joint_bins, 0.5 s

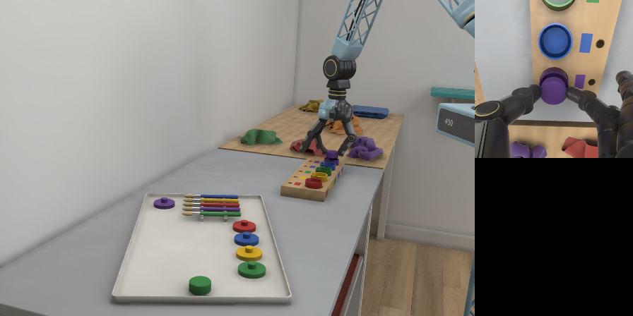R joints 62 40 -2 118 2 22 -35, 311 -510 85, 0 0 -100, 86 -51 0, 34, tips 0 -30 175, 30 98 176, 0 27 178, -30 98 176. Torso joints 554. Base. Camera 962 1182 510, -18 -95 -25, -98 18 4

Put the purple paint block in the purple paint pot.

131 133 131 127 129 125 126 32 128 128 128 128 128 128 128 128 128 128 128 128 128 128 128 128
